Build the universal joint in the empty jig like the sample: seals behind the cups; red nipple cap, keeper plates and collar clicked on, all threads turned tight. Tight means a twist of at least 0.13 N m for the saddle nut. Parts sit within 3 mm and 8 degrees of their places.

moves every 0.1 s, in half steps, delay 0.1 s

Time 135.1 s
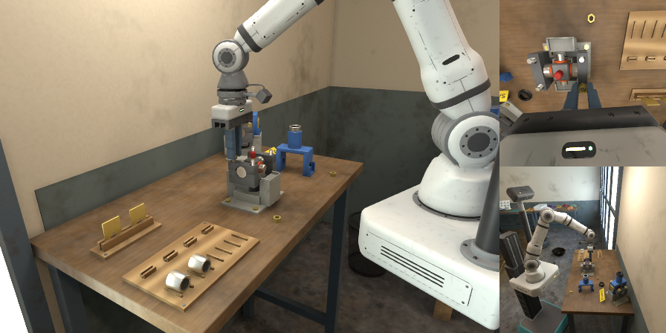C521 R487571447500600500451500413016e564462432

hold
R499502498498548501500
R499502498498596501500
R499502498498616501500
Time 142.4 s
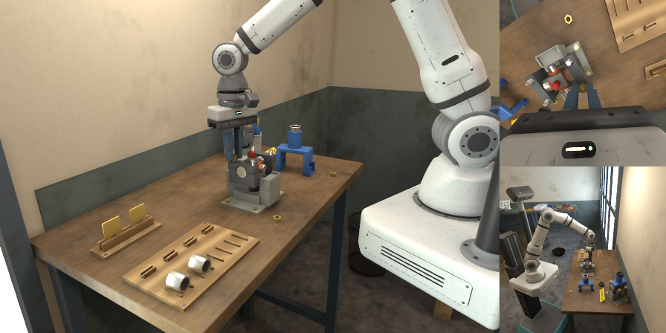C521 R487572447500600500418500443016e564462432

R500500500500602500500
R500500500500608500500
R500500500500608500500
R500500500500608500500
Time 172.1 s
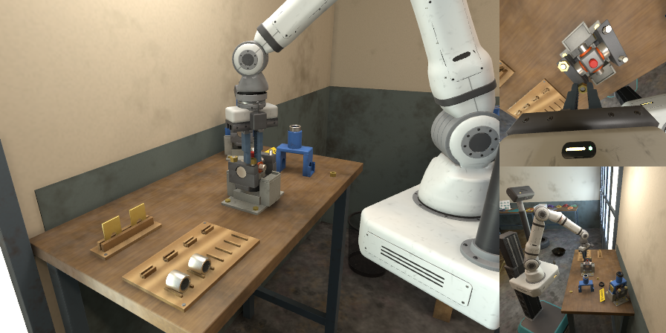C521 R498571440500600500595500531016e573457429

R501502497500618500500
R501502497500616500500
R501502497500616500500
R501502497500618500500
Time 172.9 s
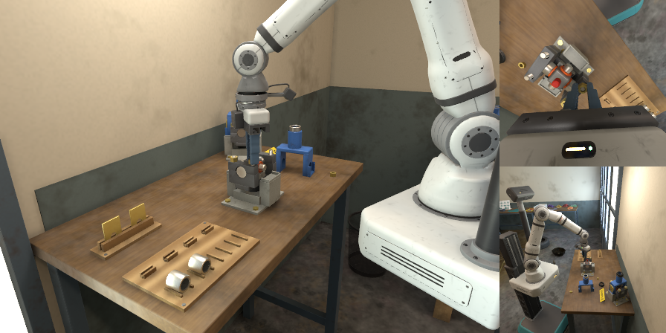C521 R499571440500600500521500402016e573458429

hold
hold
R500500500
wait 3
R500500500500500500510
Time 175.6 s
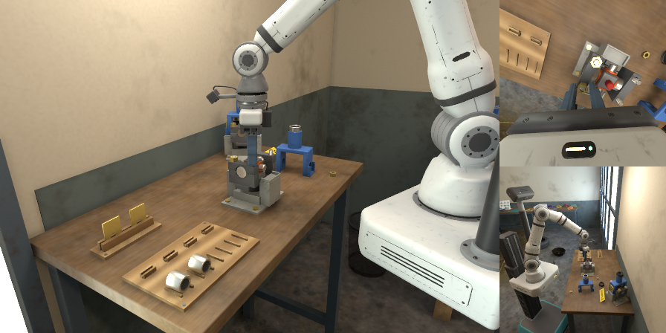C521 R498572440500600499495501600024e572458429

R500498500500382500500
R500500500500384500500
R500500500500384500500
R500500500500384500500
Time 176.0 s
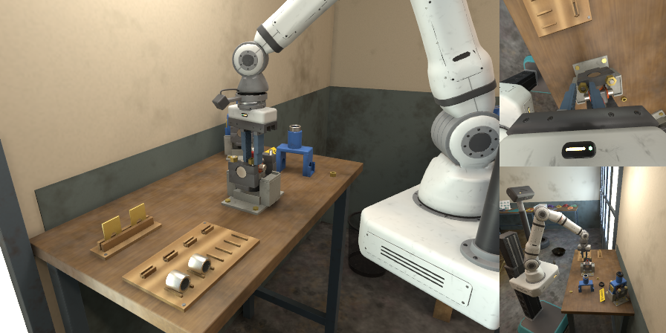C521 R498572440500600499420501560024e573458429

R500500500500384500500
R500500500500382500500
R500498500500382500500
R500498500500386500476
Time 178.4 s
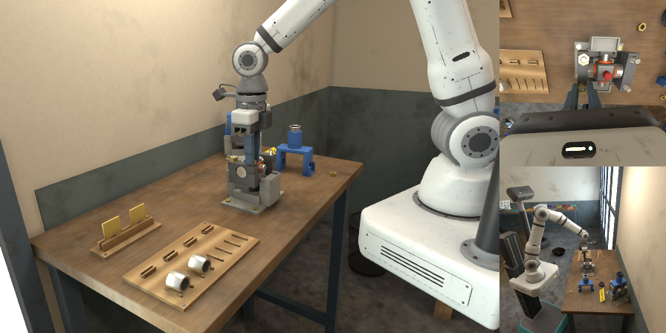C521 R498572440500600500561500579016e572458429

R502500499500608500500
R502500499500610500500
R501500497500610500500
R501500497500608500500
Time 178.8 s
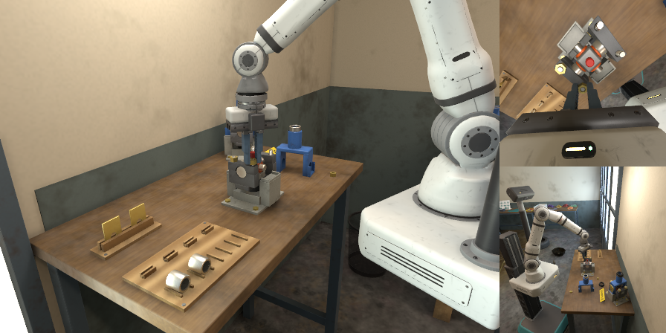C521 R498572440500600500598500520016e572458429

R501500497500608500500
R501500497500608500500
R501500497500608500500
R501500497500608500500
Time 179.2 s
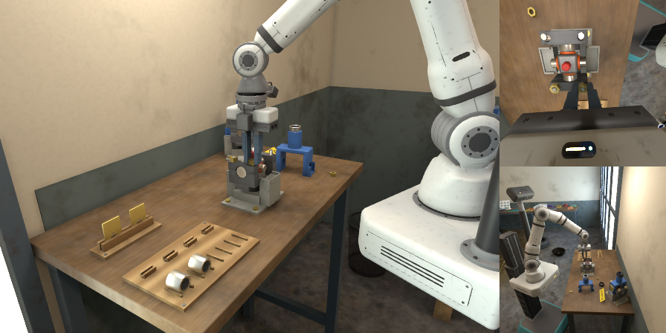C521 R498572440500600500582500443016e572458429

R499500498500608500500
R499500498500606500500
R499500498500572500500
R499500498500530500500
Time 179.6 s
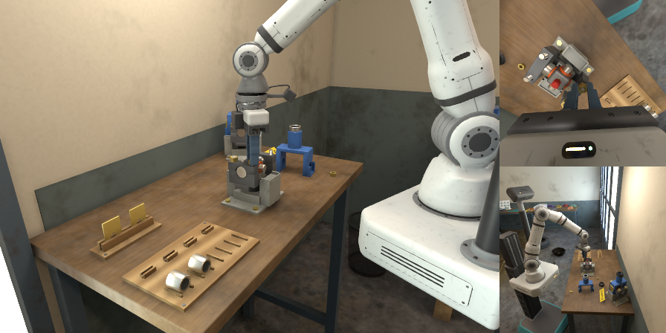C521 R498572440500600500519500402016e572458429

hold
hold
R499500498500498500510
R499500498500498500508
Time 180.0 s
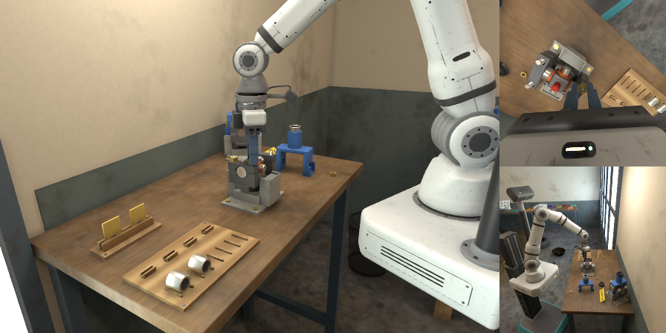C521 R498572440500600500512500401016e572458429

hold
R500500500
R501500502500496500500
R500500500500462500500
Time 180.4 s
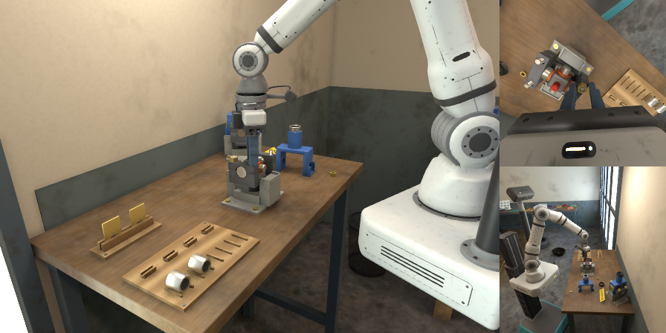C521 R498572440500600500514500401024e572458429

R500500500500416500500
R500500500500390500500
R500498500500384500500
R500498500500382500500
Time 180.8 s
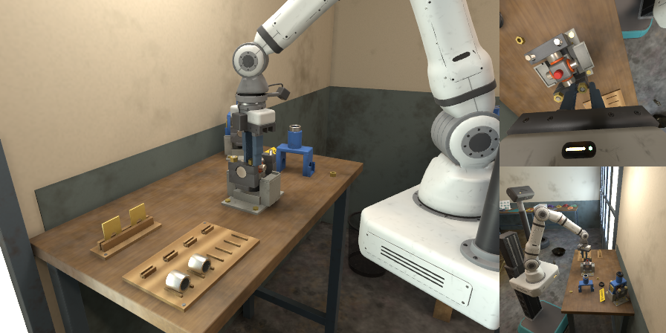C521 R498572440500600500569500427024e572458429

R500500500500382500500
R500500500500384500500
R500500500499384498500
R500500500499384498500
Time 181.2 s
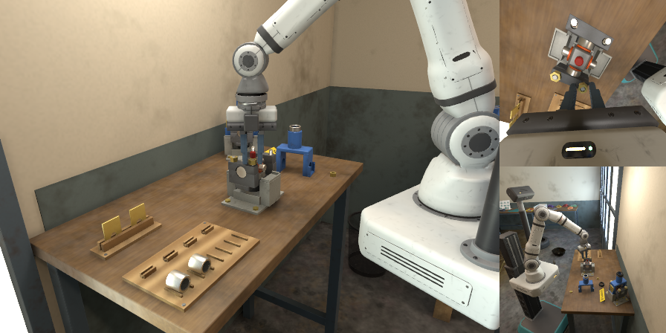C521 R498572440500600500600500506024e572458429

R500500500500384500500
R500500500500384500500
R502498499500382500500
R500500500500382500500
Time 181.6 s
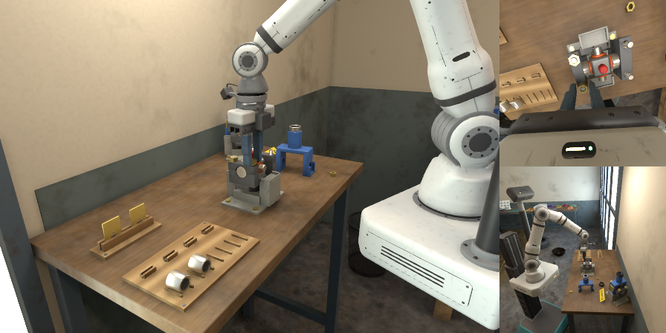C521 R498572440500600500560500580024e572458429

R500500500500384500500
R500500500500384500500
R500500500500384500500
R500500500500384500500
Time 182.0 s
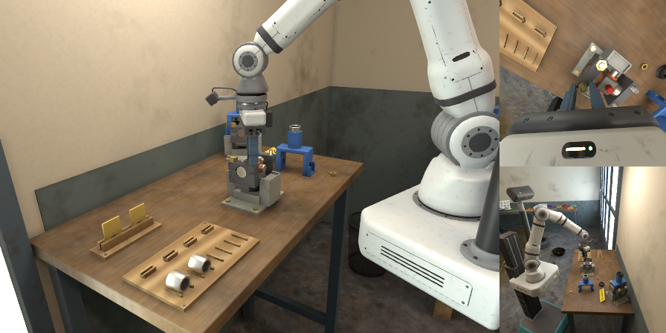C521 R498572440500600500466500594024e572458429

R500500500500382500500
R500500500500382500500
R500498500500384500500
R500498500500384500500
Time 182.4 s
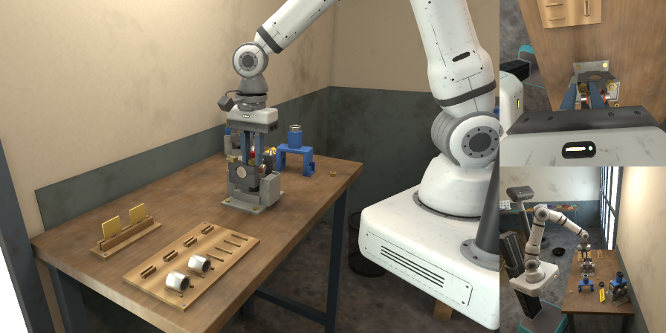C521 R498572440500600500410500544024e572458429

R500500500500384500500
R500500500500384500500
R500500500500386500476
R500500500500422500500
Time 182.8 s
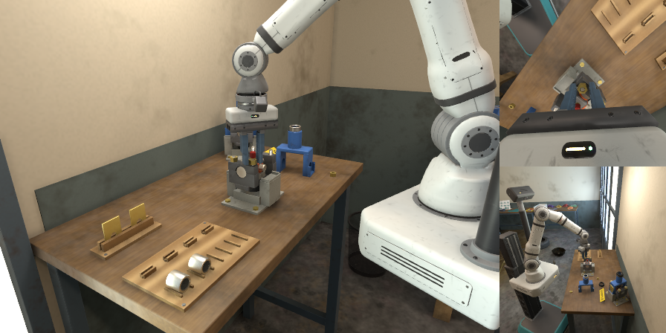C521 R498572440500600500413500451024e572458429

R502500499500468500500
R500500500
R500500500500504500500
R500500500500536500500
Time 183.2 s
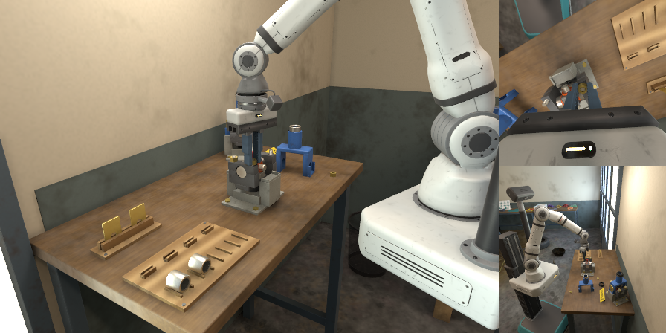C521 R498572440500600500420500439016e572458429

R500500500500578500500
R500500500500602500500
R500500500500608500500
R500500500500608500500
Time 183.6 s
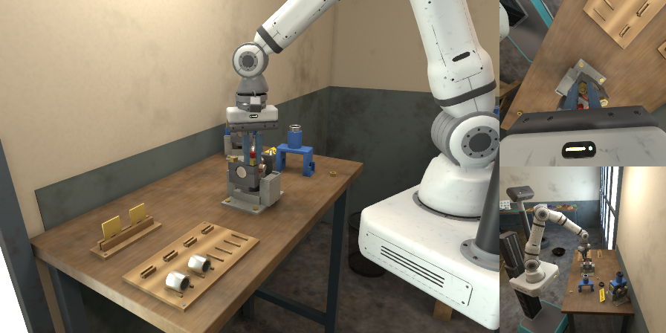C521 R498572440500600500400500493016e572458429

R500500500500608500500
R500500500500608500500
R502500499500608500500
R502500499500608500500
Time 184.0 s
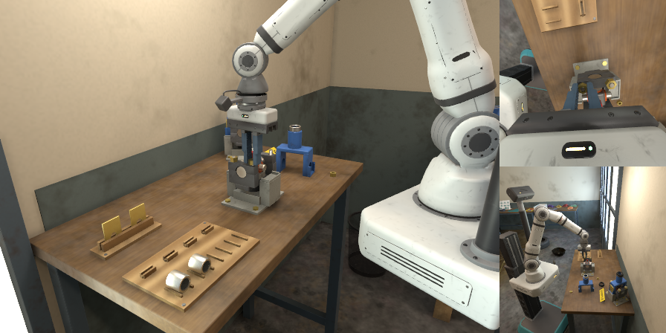C521 R498572440500600500433500575016e572458429

R502500499500608500500
R502500499500608500500
R502500499500608500500
R502500499500606500500
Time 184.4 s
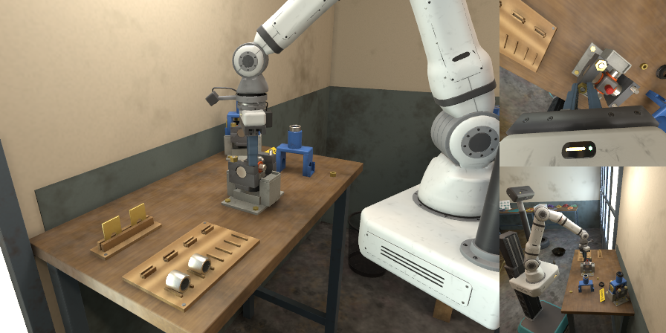C521 R498572440500600500498500600016e572458429

R502500499499606498500
R502500499499608498500
R502500499500608500500
R502500499500608500500
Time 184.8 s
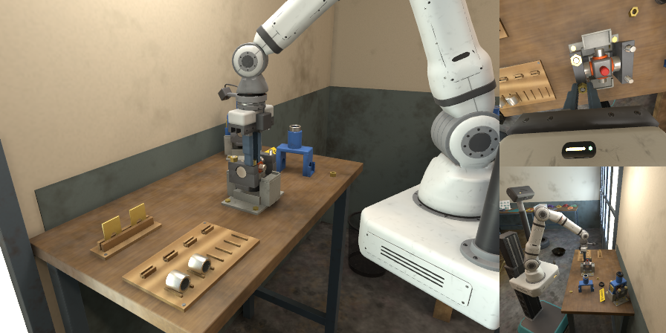C521 R498572440500600500577500564016e572458429

R502500499500608500500
R501500497500608500500
R501500497500608500500
R501500497500608500500
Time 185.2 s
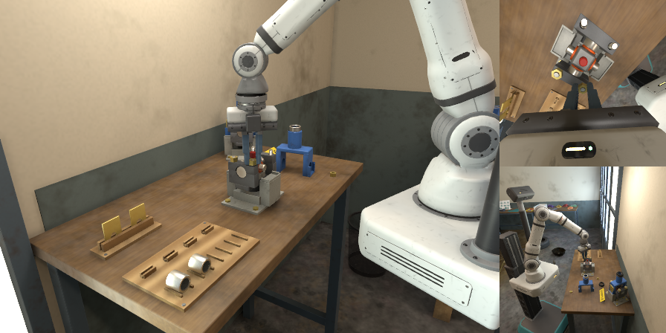C521 R498572440500600500599500488016e572458429

R501500497500608500500
R501500497500608500500
R501500497500608500500
R499500498500608500500
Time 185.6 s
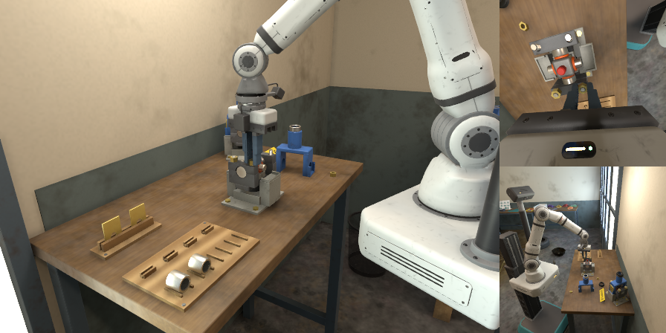C521 R498572440500600500560500420016e572458429

R499500498500604500500
R499500498500572500500
hold
R499500498500506500500
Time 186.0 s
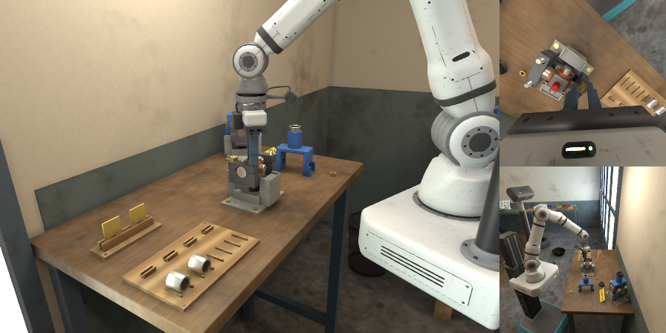C521 R498572440500600499513499401016e572458429

hold
hold
R499500498500498500510
R499500498500498500508
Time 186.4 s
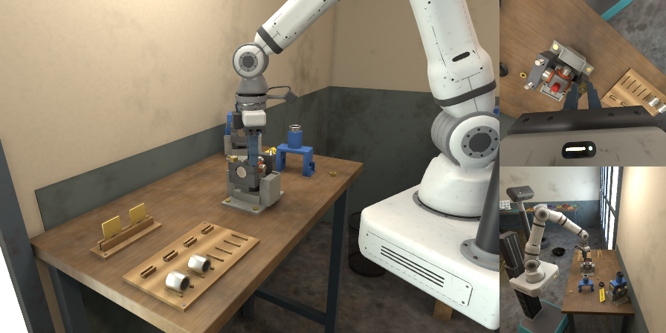C521 R498572440500600499512499401016e572458429

hold
hold
R501498502500496500500
R500498500500460500500
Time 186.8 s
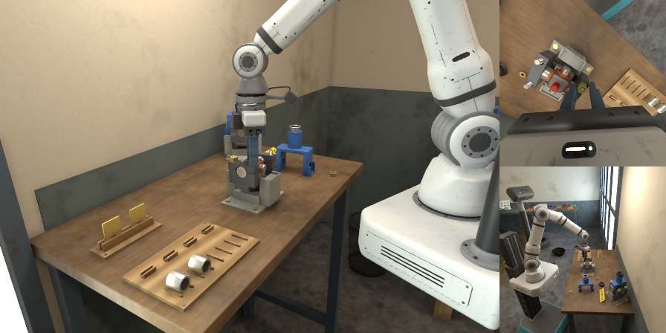C521 R498572440500600499513499401024e572458429

R500500500500416500500
R500500500500390500500
R500500500500384500500
R500500500500384500500
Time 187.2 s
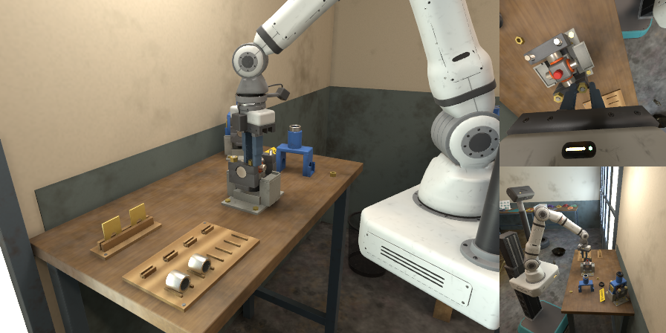C521 R498572440500600500569500427024e572458429

R500500500500384500500
R500500500500382500500
R500498500500382500500
R500498500500384500500
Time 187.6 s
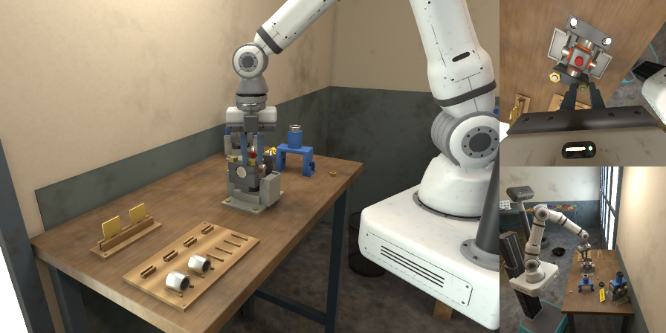C521 R498572440500600500599500517024e572458429

R500500500500384500500
R500500500499384498500
R500500500499384498500
R500500500500382500500
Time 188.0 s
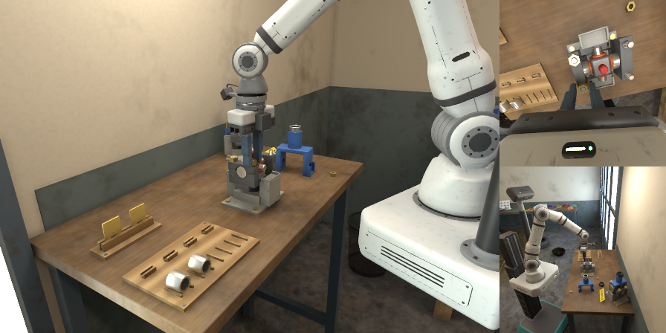C521 R498572440500600500560500580024e572458429

R502500499500382500500
R502500499500384500500
R500500500500384500500
R500500500500384500500
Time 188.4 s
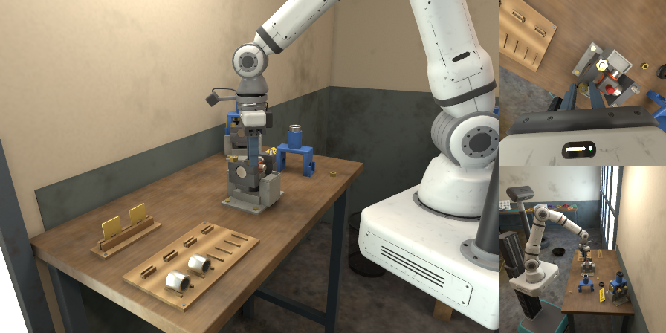C521 R498572440500600500477500597024e572458429

R500498500500384500500
R500500500500382500500
R500500500500382500500
R501500502500384500500
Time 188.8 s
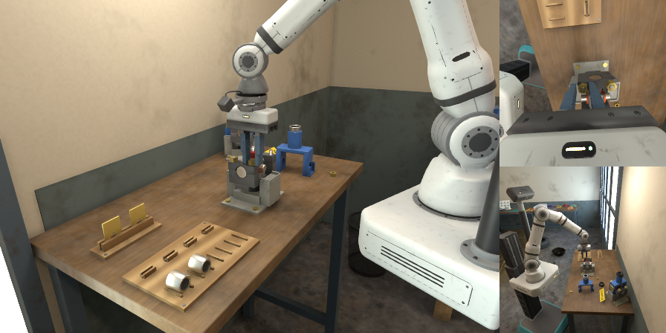C521 R498572440500600500410500544024e572458429

R500500500500384500500
R500500500500384500500
R500500500500386500476
R500498500500422500500
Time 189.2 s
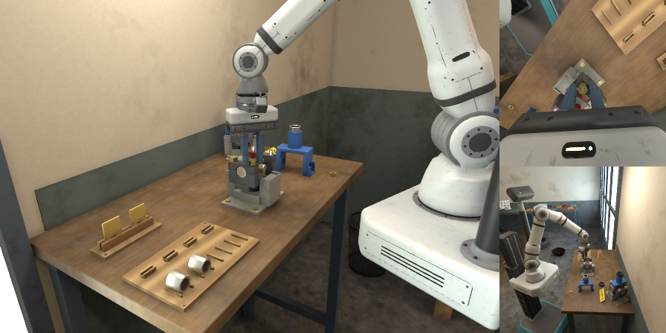C521 R498572440500600500408500461024e572458429

R500498500500468500500
hold
R500500500
hold
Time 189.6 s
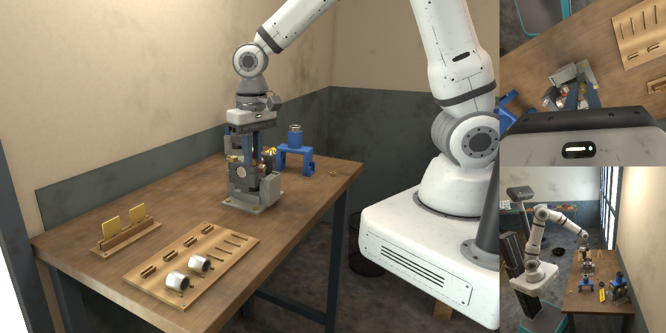C521 R498572440500600500421500439016e572458429

R500500500500504500500
R500500500500540500500
R500500500500586500500
R500500500500610500500
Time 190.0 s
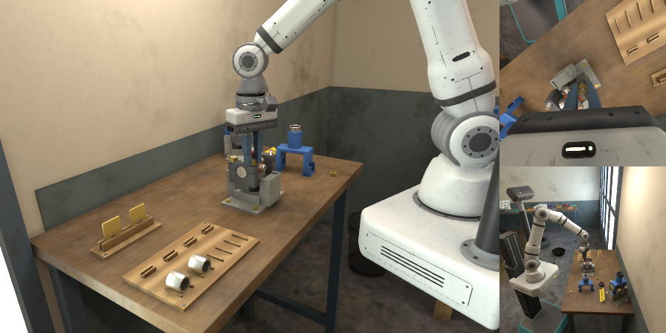C521 R498572440500600500410500457016e572458429

R500500500500616500500
R500500500500616500500
R500500500500616500500
R500500500500616500500
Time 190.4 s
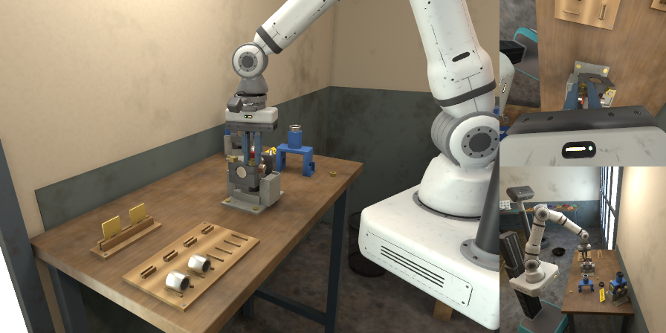C521 R498572440500600500414500550016e572458429

R502500499500618500500
R502500499500618500500
R502500499500616500500
R502500499500616500500
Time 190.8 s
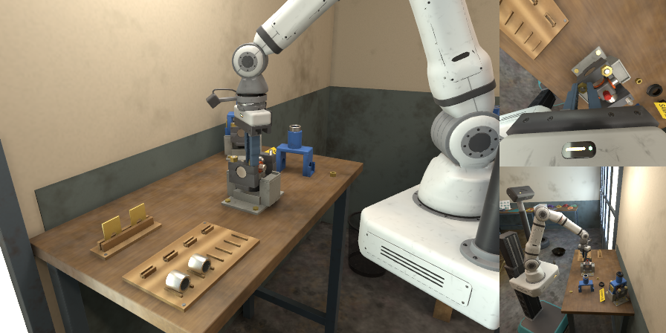C521 R498572440500600499483501599016e572458429

R502500499500616500500
R502500499500618500500
R502500499500618500500
R502500499500616500500
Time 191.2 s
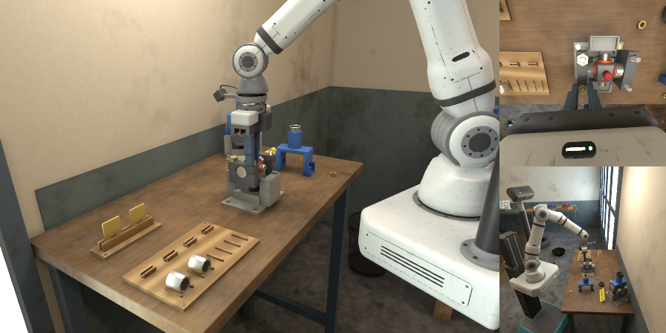C521 R498572440500600500565500576016e572458429

R502500499500616500500
R501500497500616500500
R501500497500616500500
R501500497500618500500
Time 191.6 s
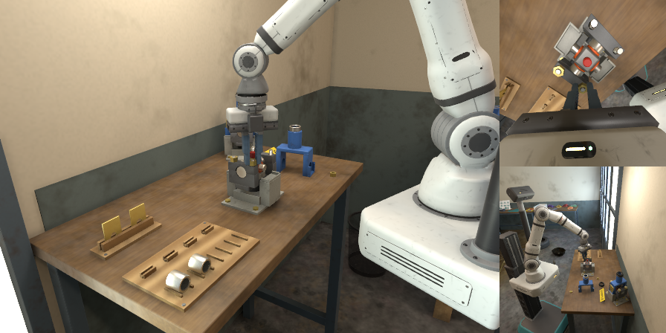C521 R498572440500600500599500511016e572458429

R501500497500618500500
R501500497500616500500
R501500497500616500500
R499500498500616500500
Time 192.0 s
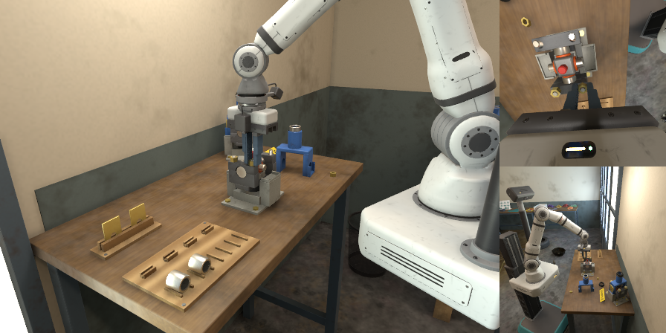C521 R498572440500600500572500431016e572458429

R499500498500614500510
R499500498500578500508
R499500498500532500500
hold
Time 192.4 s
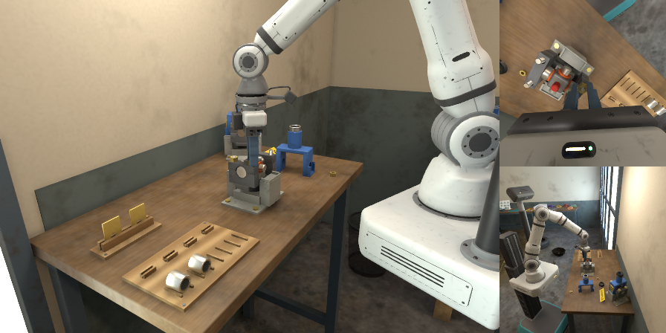C521 R498572440500600500513500401020e572458429

R500500500500498500500
R500500500500468500500
R500500500500430500500
R500500500500410500500
